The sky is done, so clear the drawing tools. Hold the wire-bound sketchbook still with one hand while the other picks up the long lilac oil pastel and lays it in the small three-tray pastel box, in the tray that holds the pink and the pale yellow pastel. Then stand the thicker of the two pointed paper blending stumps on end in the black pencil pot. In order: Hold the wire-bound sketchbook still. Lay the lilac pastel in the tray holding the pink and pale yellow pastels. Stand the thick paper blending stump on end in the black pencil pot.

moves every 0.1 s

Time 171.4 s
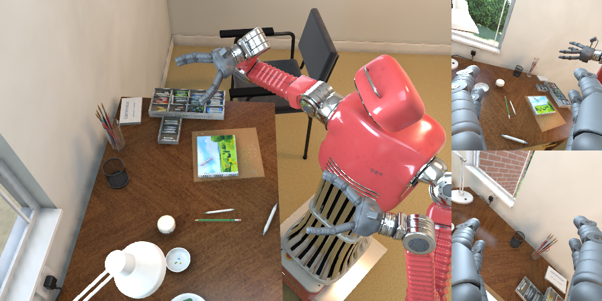C553 R474701464414529458449456574126t518426647i518574647m482574647r482426647e523750538 L560712362408507539534461586126t518574647i518426647m482426647r482574647e642779311

R501499500 L501499500
R501496501 L501496501
R501491501e497497496 L501491501e507489497
R501484501e496492494 L501484501e512479496
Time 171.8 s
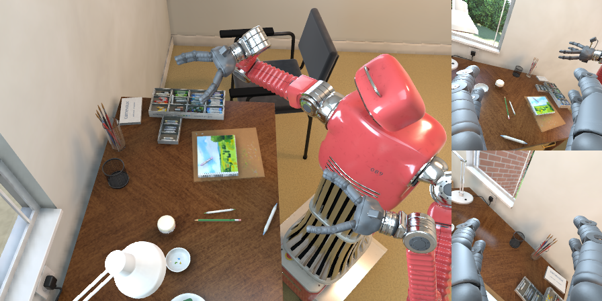C553 R474699464414529458449456574126t518426647i518574647m482574647r482426647e522749537 L560710362408507539533461586126t518574647i518426647m482426647r482574647e643778310

R502477501e496485494 L502478501e515473497
R502473501e497479496 L502474501e511470497
R501470501e497475497 L500470501e508467496
R500473501500500500500e498476498 L500472500e507469498
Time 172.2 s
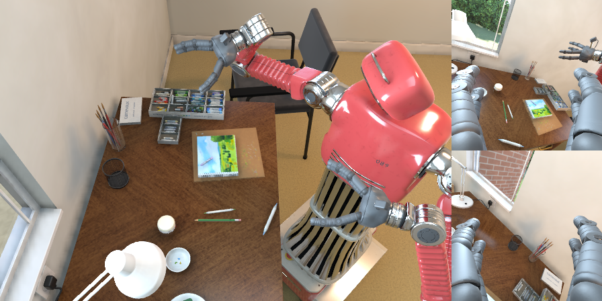C553 R474688464414529458449456574126t518426647i518574647m482574647r482426647e520740535 L560699362408507539534461586126t518574647i518426647m482426647r482574647e647765309

R500475500e499479498 L500475500e508473500
R501476500e499480498 L501476500e508475501
R501476500e499480498 L501476501e507475501
R500475500e499479498 L500476501e507474500
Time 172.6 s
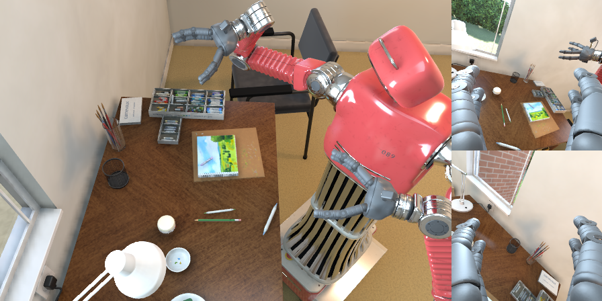C553 R474678464414529458449456574126t518426647i518574647m482574647r482426647e520730534 L561689362408507539534461586126t518574647i518426647m482426647r482574647e650753309

R500476500e499480498 L500476500e507475500
R500477500e499480497 L500476500e507475500
R500478500e499482497 L501477500e507476500
R500478501e498482496 L500478500e507476500
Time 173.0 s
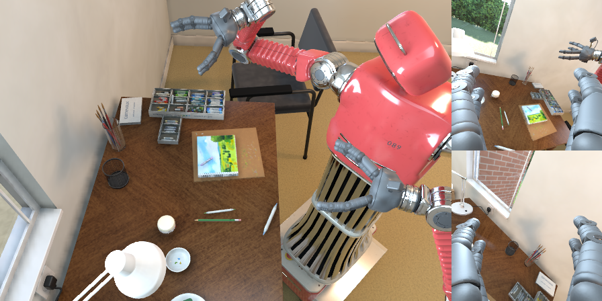C553 R474669464414529458449456574126t518426647i518574647m482574647r482426647e519722533 L560680362408507539534461586126t518574647i518426647m482426647r482574647e652742309

R500479501e498484495 L500479500e507477500
R500483500e498489492 L500484500e509480502
R500490499e497496491 L500491500e509487501
Re497501493 Le506494500
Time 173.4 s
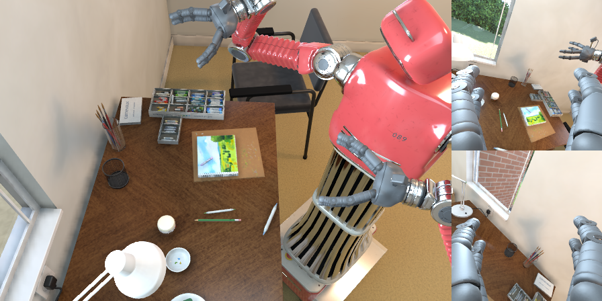C553 R474664464414529458449456574126t518426647i518574647m482574647r482426647e518717531 L560675362408507539533461586126t518574647i518426647m482426647r482574647e656734309

hold
hold
hold
hold
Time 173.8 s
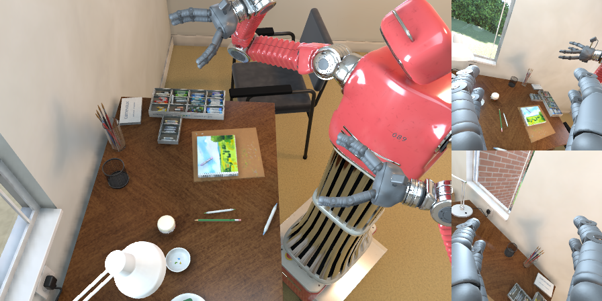C553 R474664464414529458449456574126t518426647i518574647m482574647r482426647e518717530 L560675362408507539533461586126t518574647i518426647m482426647r482574647e656734309

Lt500485506i500508504m500508504r500492504
Lt500453511i500526509m500526509r500474509
Lt500423503i500549510m500549510r500451510
Lt500408481i500555505m500555505r500445505
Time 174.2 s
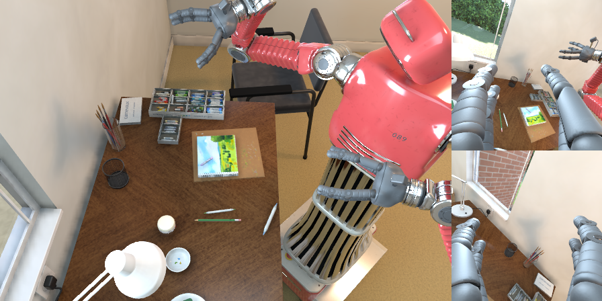C553 R474664464414529458449456574126t518426647i518574647m482574647r482426647e518717530 L560675362408507539533461586038t518513656i518458657m482458657r482542657e656734309

Lt500431474
hold
Lt500480486
Lt498493495i500519497m500505497r500495497
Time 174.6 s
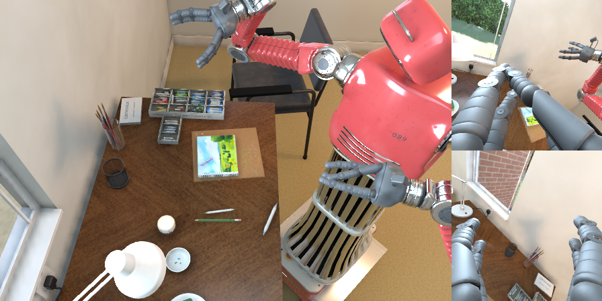C553 R474664464414529458449456574126t518426647i518574647m482574647r482426647e518717530 L560675362408507539534461586000t518476643i518468658m482488656r482512656e656734309

Lt492500497i500526486m500507487r500493487
Lt488514501i500523467m500505469r500495469
Lt485521501i500518457m500497460r500503460
Lt491518502i500511461m500495466r500505466
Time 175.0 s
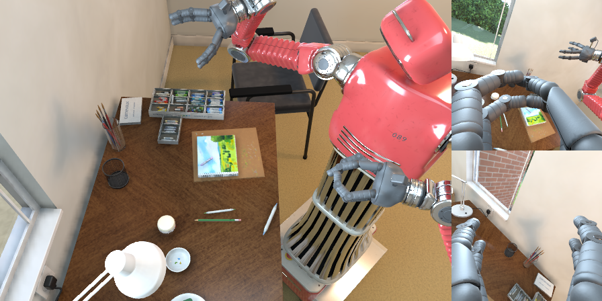C553 R474664464414529458449456574126t518426647i518574647m482574647r482426647e518717530 L560675362408507539534461586000t504495646i518491623m482493621r482507621e656734309

Lt497507500i500500478
Lt497504500i500496493m500496496r500504496
Li500498497m500498498r500502498
hold
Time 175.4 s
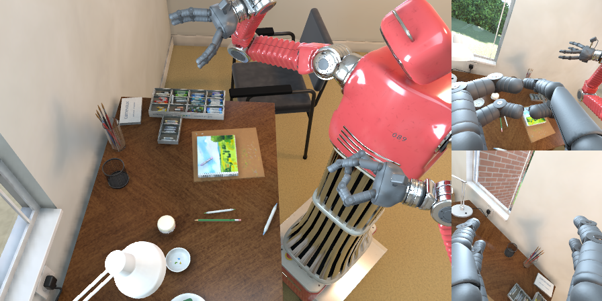C553 R474664464414529458449456574126t518426647i518574647m482574647r482426647e518717530 L560675362408507539533461586000t500501646i518488609m482489610r482511610e656734309

Lt500499500i500500499m500500498r500500498
Lt500499500
Li500501500
Lt500499500i500501499
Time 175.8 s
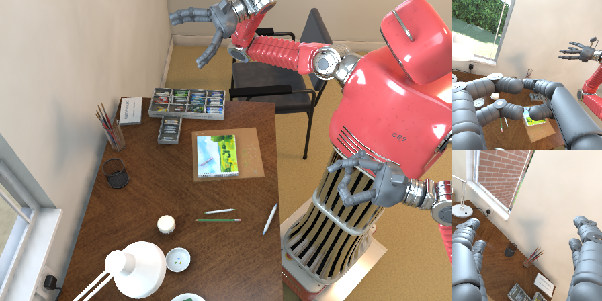C553 R474664464414529458449456574126t518426647i518574647m482574647r482426647e518717530 L560675362408507539533461586000t500500646i518488609m482489609r482511609e656734309

hold
Lt500500501
hold
hold
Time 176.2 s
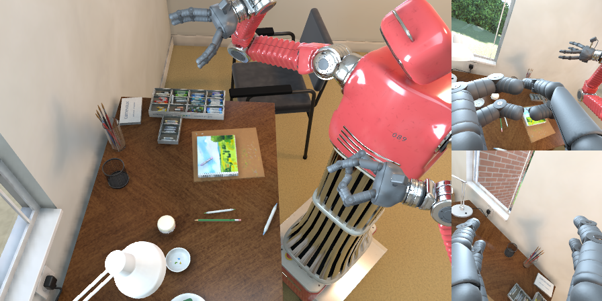C553 R474664464414529458449456574126t518426647i518574647m482574647r482426647e518717530 L560675362408507539533461586000t500500647i518488608m482489609r482511608e656734309

R492502503500500498500t500501500i500499500m500499500r500501500 L493501499497502498500
R483506505499500496500t500505500i500495500m500495500r500505500 L485504499494503497500
R477515506498499493500t500508500i500492500m500492500r500508500 L474512502493504496500
R476523507498499492500t500510500i500490500m500490500r500510500 L467522507492505495500
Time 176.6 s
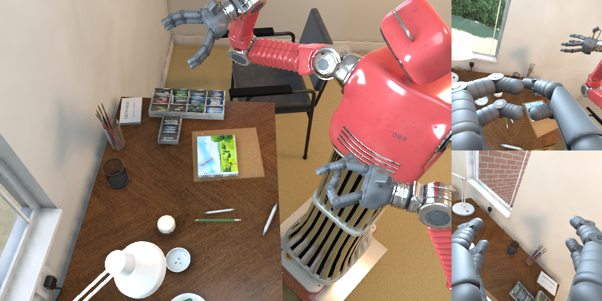C553 R467669466417534457445461574118t518433647i518567647m482567647r482433647e518720529 L552679362411514543536466587000t500500647i518488608m482489609r482511608e652732308

R479531507498499492500t500510500i500490500m500490500r500510500 L468531516492505495500
R482537507498499493500t500508500i500490500m500490500r500510500 L474536525493504496500
R486543507498500493500t500506500i500490500m500490500r500510500 L479540531494504497500
R491544507499500493500t500505500i500489500m500489500r500511500 L483540532495504497500
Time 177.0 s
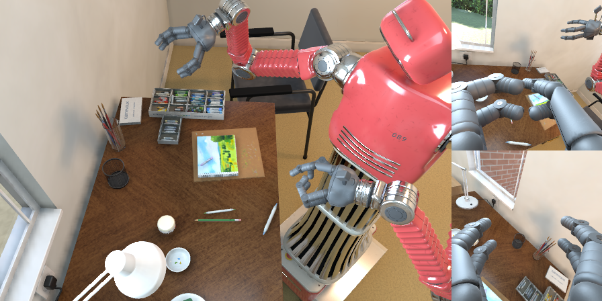C553 R460685469421542455441470575095t518443647i518554647m482554647r482446647e522734524 L541695373415524547540472587000t500500647i518488608m482489609r482511608e643735312

R495546506499500494500t500506500i500489500m500489500r500511500 L487541534495503497500
R497546505499500494500t500507500i500489497m500489497r500511497 L490539535495503498500
R499547504499500494500t500508500i500489492m500489492r500511492e526532495 L492539536495503498500
R500546504500500495500t500508499i500489488m500489488r500511488 L494540536495503497500
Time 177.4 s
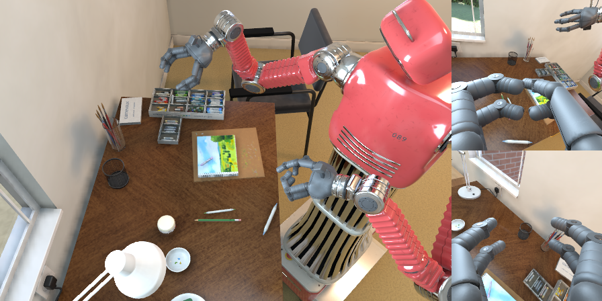C553 R458705470425547454438476575071t518452647i518539642m482539642r482461642e531748520 L537712387418530548543477587000t500500647i518488608m482489609r482511608e639743319

R502547504500500495500t500508496i500490487m500490487r500510487 L496541537495503497500
R503547503499500495500t500508492i500491491m500491491r500509491 L497540538496503498500
R505547503499500495500t500509489i500491496m500491496r500509496 L497541537496503498500
R506546503500500495500t500509488i500490499m500490499r500510499 L497540536495504498500
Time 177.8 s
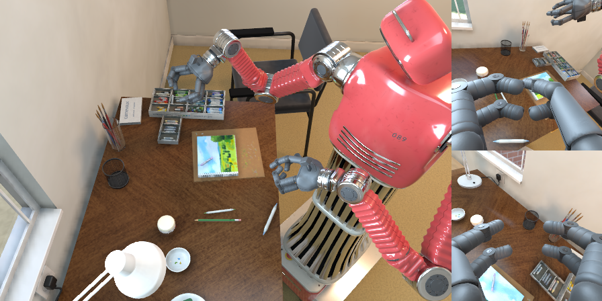C553 R460726472429552453437481575047t518464637i518527631m482527631r482473631e544760517 L536730403421536550546481587000t500500647i518488608m482489609r482511608e636752328

R507547502500500495500t500510491i500494499m500494499r500506499 L496541535495504498500
R508546502500500495500t500508495i500495499m500495499r500505499 L493541534495503498500
R509546501500501495500t500507499 L490543534495503497500
R510546501500501495500t500506500i500498500m500498500r500502500 L488542533495504498500
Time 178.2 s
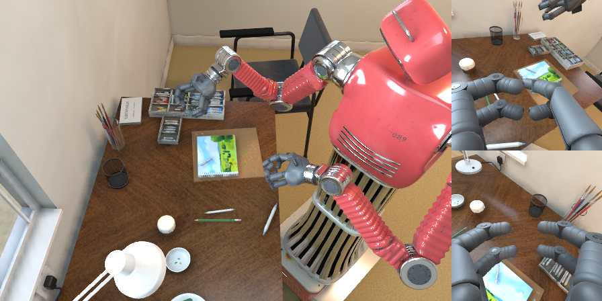C553 R463746472432557453436486575031t518474631i518521630m482521630r482479630e558768515 L532748417425542551550486585000t500500647i518488608m482489609r482511608e633759338

R511546500500500495500t500506500 L487542532496504498500
R512544500499500495500t500503499i500498499m500498499r500502499 L486541531496504498500
R514545500499500494500t500501500i500499500m500499500r500500501 L485542531495504497500
R515546499500501494500i500499500m500499500r500501500 L484542531494504498500
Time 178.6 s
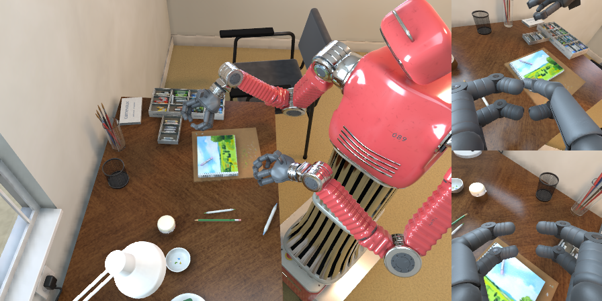C553 R468765472437562453435491576025t518479630i518520630m482520630r482480631e571773512 L526766430429548553555490583000t500500647i518488608m482489609r482511608e628762347

R516544498501501495500t500501501i500501501m500501501r500499501 L484542530494504498500e486506527
R518543497500501495500 L484543530494504498500
R520541496500500494500t500501500 L484542530494505497500
R521539495500500494500 L484542529494506497500
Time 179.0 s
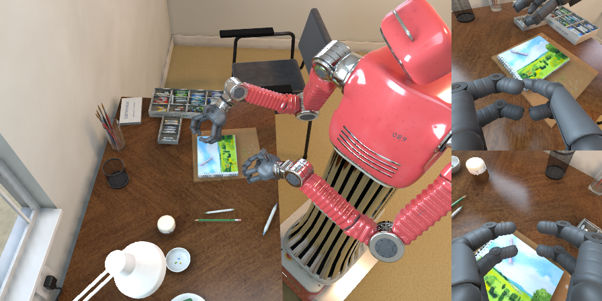C553 R476783470442567454435496576025t518479631i518521631m482521631r482479631e584776508 L520785443435554553561495579000t500500647i518488608m482489609r482511608e621764358

R521534494501501494500 L484539526494506497500
R521528494501501495500 L486536522493505498500
R518520495500500496500 L490527516494504498500
R515514496 L493520511496503499500
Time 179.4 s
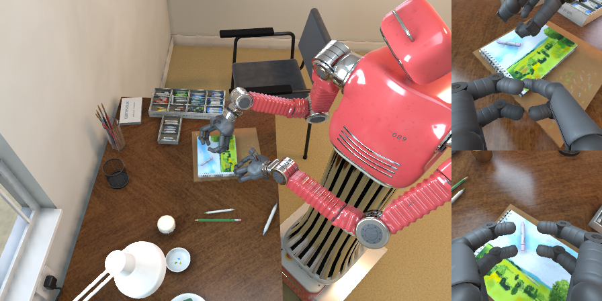C553 R484795468446571454436500577025t518480631i518521631m482521631r482479631e593776505 L515799451440561552566500575000t500500647i518488608m482489609r482511608e613761367

R508506497 L496510505
hold
hold
hold
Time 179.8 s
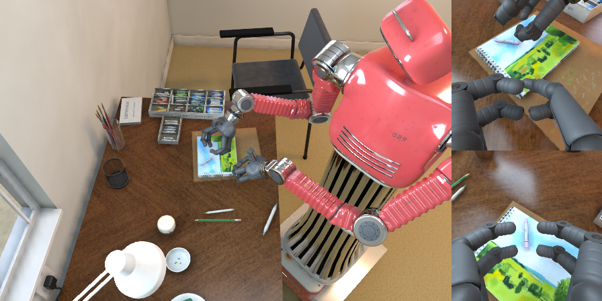C553 R485796467446571454436500577025t518480631i518521631m482521631r482479631e596776505 L514801452441561552566500575000t500500647i518488608m482489609r482511608e612761369

hold
hold
R501498501 L501498500
hold
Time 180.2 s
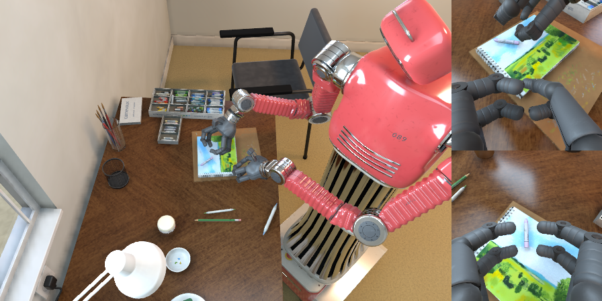C553 R485796468446571454436500577025t518480631i518521631m482521631r482479631e596776505 L514801452441561552566500575000t500500647i518488608m482489609r482511608e612761368

L500498500
hold
R500499500
hold
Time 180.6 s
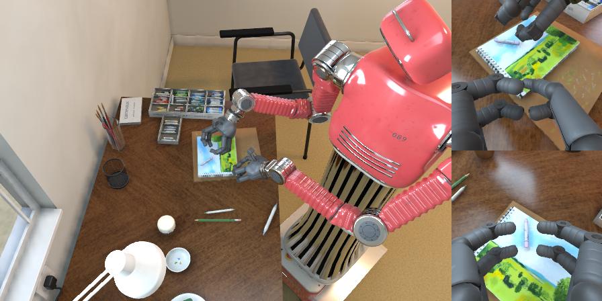C553 R486796468446571454436500577025t518480631i518521631m482521631r482479631e596776505 L514801452441561552566500575000t500500647i518488608m482489609r482511608e612761368

Le494493495
Le488487489
L500499500e486483487
Le486483488
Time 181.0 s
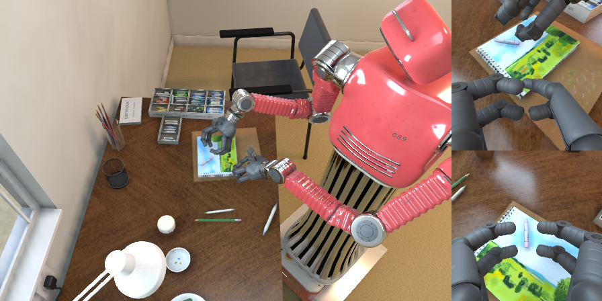C553 R485796467446571454436500577025t518480631i518521631m482521631r482479631e596776505 L514801452440561552566501575000t500500647i518488608m482489609r482511608e608756365

R499500499i500499500m500499500r500501500 L500500501500501499500e486484492
R496507495t500503499i500496498m500496498r500505498 L495508503e488490502
R491514491t500501500i500499500m500499500r500501500 L491514505e491495511
R489519489 L492515506e494499513
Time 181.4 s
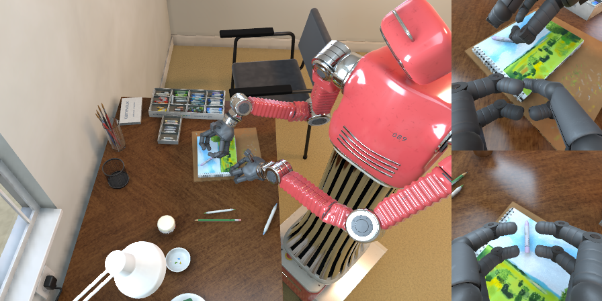C553 R483800465446571454436500576022t518481630i518519630m482519630r482482630e594777503 L511805453442562553567500574000t500500647i518488608m482489609r482511608e603752365

R490519491 L495513504
R495517494 L498510502
R498512498 L500508500
R500507500 L501505500
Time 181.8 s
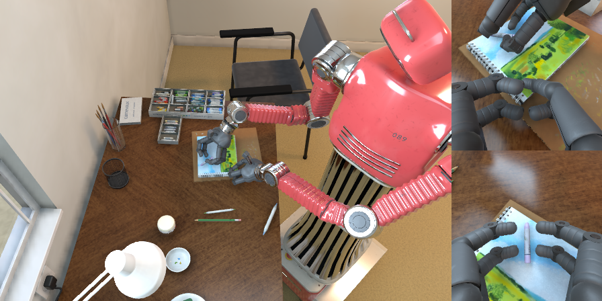C553 R481807463446571454436500577023t518481631i518519631m482519631r482481631e593778500 L511808454441561553567500574000t501499647i518488608m482489609r482511608e603752368

hold
hold
hold
R500502501t500501500i500498500m500498500r500502500 Lt499502500
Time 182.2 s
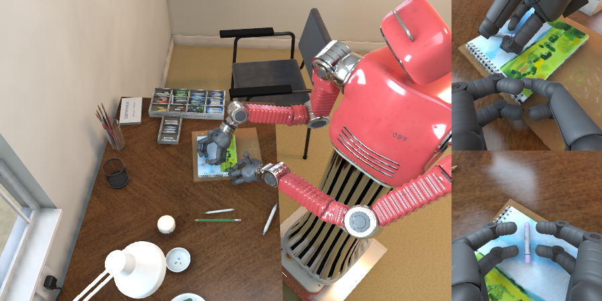C553 R481807463446571454436500577023t518481631i518519631m482519631r482481631e593778500 L511809455441561553567500574000t501498646i518488608m482489609r482511608e603752368

R500504501501499499500t500504500i500495500m500495500r500505500 Lt498503500
R500504501i500495500m500495500r500505500
Rt500504500i500495500m500495500r500505500
Rt500503500i500495500m500495500r500505500 Lt498501500
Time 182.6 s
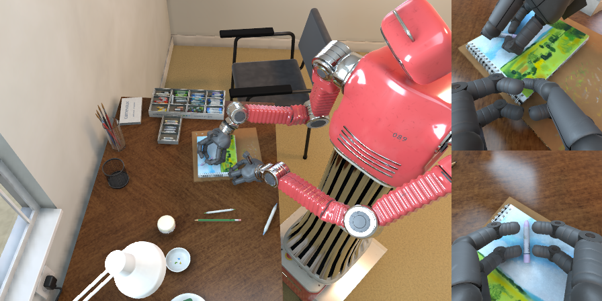C553 R481808463447571454435500576013t518485631i518514631m482514630r482486630e593778501 L511809455441561553567500574000t501500646i518488608m482489609r482511608e603752368

Rt500503500i500495500m500495500r500505500 Lt498502501
Rt500503500i500495500m500495500r500505500 Lt498500500
Rt500504500i500495500m500495500r500505500 Lt498503501
Rt500504500i500495500m500501500r500499500 Lt498501500
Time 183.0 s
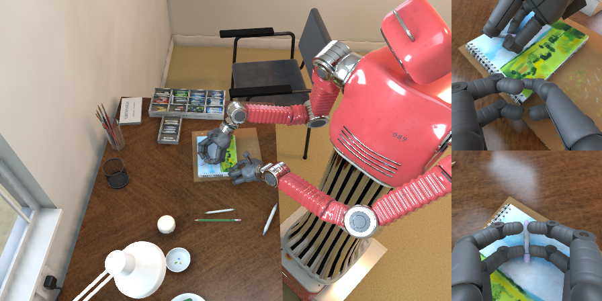C553 R481808463447571455435500576003t518489631i518508631m482510631r482490631e593778501 L511808455441561553567500574000t500499646i518488608m482489609r482511608e603752368

Rt500504500i500495500m500501500r500499500 Lt498504501
Rt500504500 Lt498502499
Rt500505500 Lt499505500
Rt500501499i500497498m500498500r500502500 Lt498504500
Rt500500498i500496497m500497499r500503499 Lt498506501
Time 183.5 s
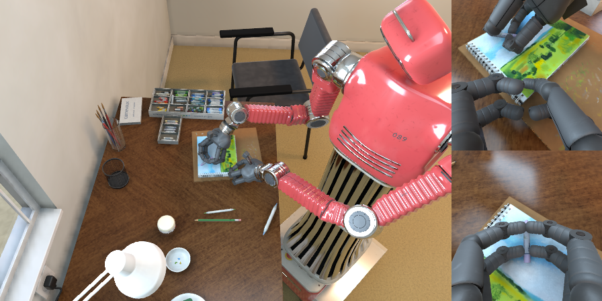C553 R481808463447571455435500576000t518492631i518506631m482511630r482489630e593778501 L510809455441561553567500574000t501500646i518488608m482489609r482511608e603752368

Rt500502498i500494497m500496499r500504499 Lt498506501
Lt498508502
R500499500i500496498 Lt498507502
R500493501500501501500 Lt497508502
R498485503501502501500 Lt497508502
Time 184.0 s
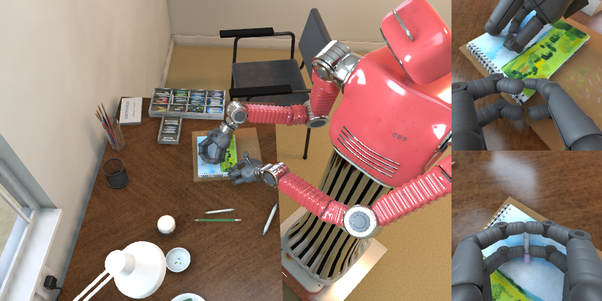C553 R481807463446571455435500576000t518492631i518504631m482510630r482490630e593778501 L510809454441561553567500574000t501502646i518488608m482489609r482511608e603752368

R496478507504505501500t500502498 Lt497509502
R492474511507509501500 Lt498510502
R487474518510512501500t500501498 Lt498511502
R482475524511513500500i500497498
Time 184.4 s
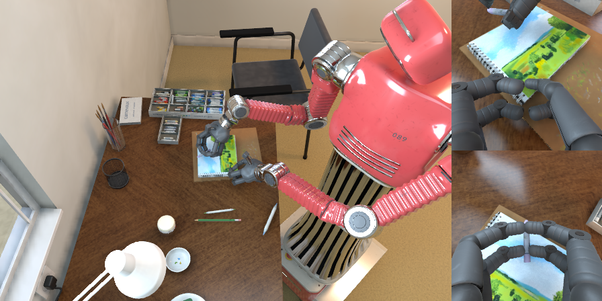C553 R477798468441574468444491583000t518492630i518504631m482510631r482490631e590779499 L510809454441561553567500574001t500505646i518488608m482489609r482511608e603752368

R478479530512514499500 Lt498508502
R474482535512515498500
R472487538511514497500
R469489541511514496500i500498498 Lt498506502
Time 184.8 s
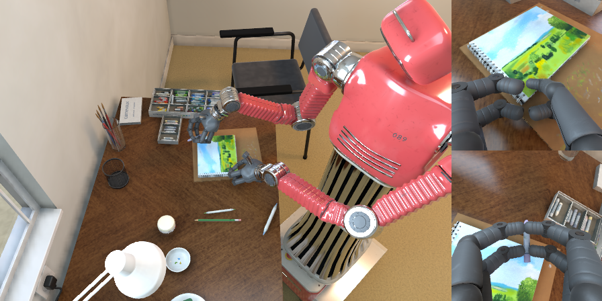C553 R467791483439579492461479590000t518491630i518504631m482510631r482490631e577778498 L510809454441561553567500574002t500506646i518488608m482489609r482511608e603752368

R469493542511514495500
R468496544510514494500e458489508
R468500543508514493500e458486509
R468502542507514492500
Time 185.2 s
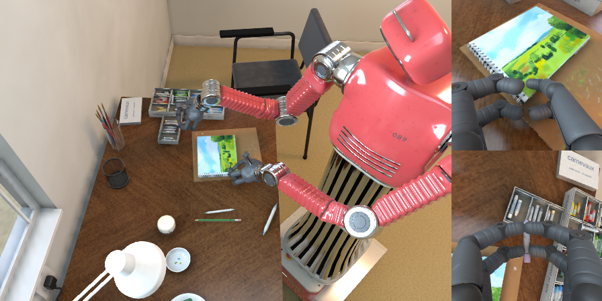C553 R454790501447584515477469592000t518492630i518504630m482510631r482490631e560774501 L510808454441561553567500574001t500506646i518488608m482489609r482511608e603752368

R470506540507514491500 Lt498506502
R473509537506514490500
R477512530504513490500t500501499 Lt498505502
R483512521503512491500
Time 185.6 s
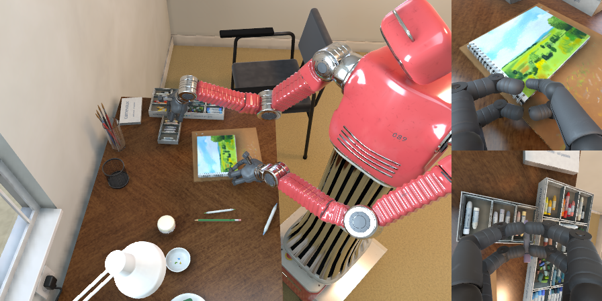C553 R443794517464588531491464593000t518492630i518504630m482510631r482490631e542767501 L510808454441561553567500574001t500506646i518488608m482489609r482511608e603752368

R490512513502509493500
R494511508501507496500
R498507504500503498500 Lt499506502
hold
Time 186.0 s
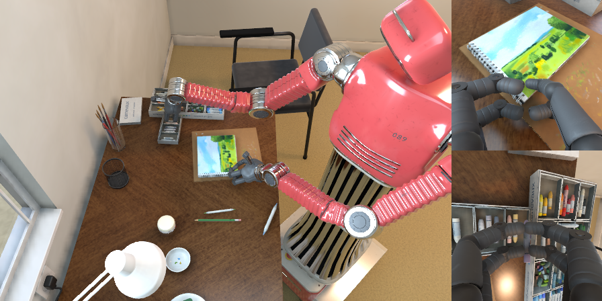C553 R441799521474590535498463593000t518491630i518504630m482510631r482490631e536763500 L510808454441561553567500574001t500505646i518488608m482489609r482511608e603752368

R500499500500500500500 Lt499507502
hold
R500501500
R499509502 Lt499507502
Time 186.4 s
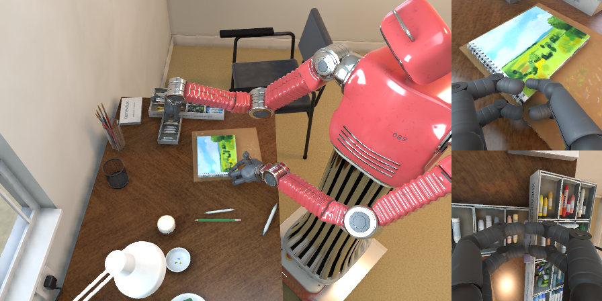C553 R440799521475590535498463593000t518491630i518504630m482510631r482490631e536763500 L510808454441561553567500574001t500506646i518488608m482489609r482511608e603752368

R497516504
R497517504 Lt498508502
R497514503500501501500
R496511502
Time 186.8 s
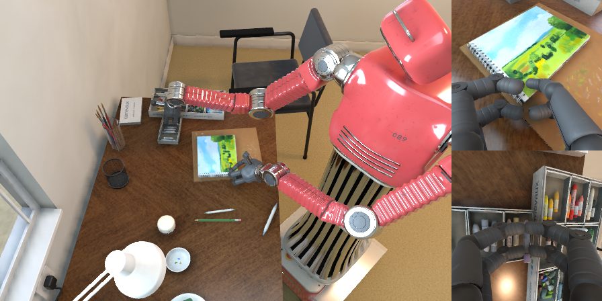C553 R439806522474590536498463593000t518491630i518504630m482510631r482490631e536763499 L510808454441561553567500574001t501506646i518488608m482489609r482511608e603752368

R495508501
R496503500
R498500500
hold
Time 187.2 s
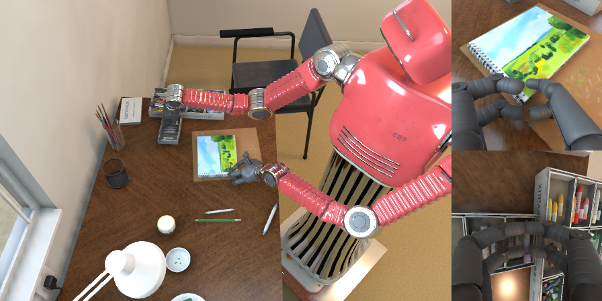C553 R438808523474590536499463593000t518491630i518504630m482510631r482490631e534763498 L510808454441561553567500574001t500506646i518488608m482489609r482511608e603752368

hold
Ri500498499
Rt500499500i500502500m500499499r500501499
Rt500494501i500508501m500503500r500497500
Rt500492501i500512501m500506500r500495500
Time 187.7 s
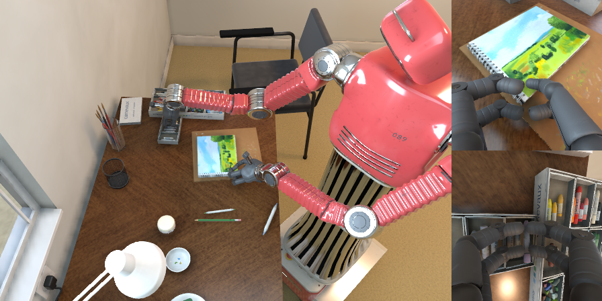C553 R438808523474590536499463593005t518488630i518509630m482511630r482488630e534763498 L510808454441561553567500574001t500506646i518488608m482489609r482511608e603752368

Rr500495500
hold
hold
hold
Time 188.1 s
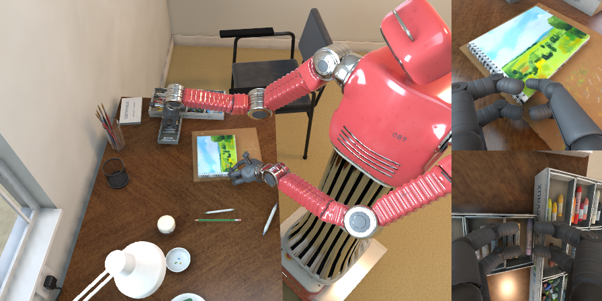C553 R438808523474590536499463593018t518483631i518517631m482516631r482484631e534763498 L510808454441561553567500574001t500506646i518488608m482489609r482511608e603752368

hold
Rt500501500i500499500
hold
hold
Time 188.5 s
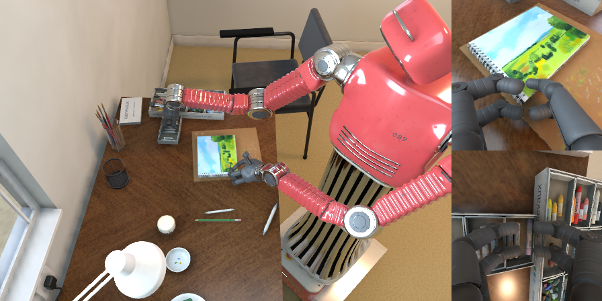C553 R438808523474590536499463593016t518484631i518516631m482516631r482484631e534763498 L510808454441561553567500574001t500506646i518488608m482489609r482511608e603752368

hold
hold
hold
hold
hold
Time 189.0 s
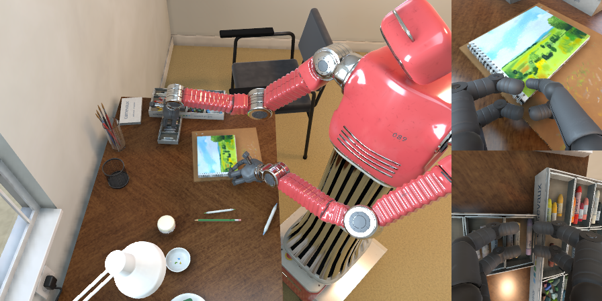C553 R438808523474590536499463593016t518484631i518516631m482516631r482484631e534763498 L510808454441561553567500574001t500506646i518488608m482489609r482511608e603752368

R503490498i500501500m500501500 L505495494
R508479493500498501500t500496500i500504500m500504500r500496500 L510487485
R517472484500494503500t500493500i500508500m500508500r500493500e519511507 L515477473500498499500t499504501
R526471476499489505500t500493500r500493500 L519473464500497499500t500495500
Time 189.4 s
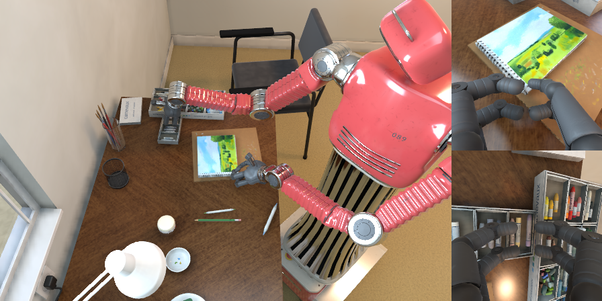C553 R441801519471589535496463593023t518480631i518519631m482519631r482481631e538765499 L514804448441562552566500575005t500509647i518488608m482489609r482511608e605752360

R533474471499486506500 L521473457499495499500t500493500
R537478466498485506500 L521475453499493500500t501493499
R539483463497486506500 L521477452500493500500t501496499
R539487462497487506500e541515500 L521479452500493499500t500497500
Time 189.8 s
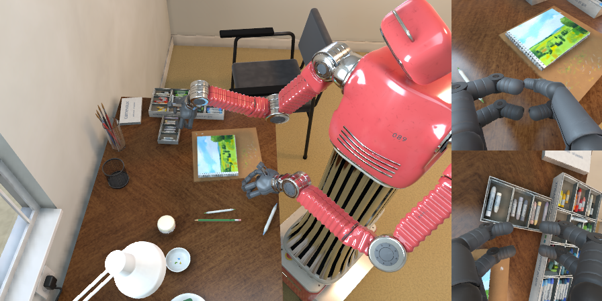C553 R455792505457587525481464591032t518476631i518524631m482524631r482476631e555773501 L522794429437563546559500580000t500502647i518488608m482489609r482511608e616752343

R540490460496488505500e540512499 L521479450500493499500t500498500
R538490459496488504500 L521480449500494499500
R535492457496488504500 L520481449499494499500
R532494454495488504500 L520482448499494499500
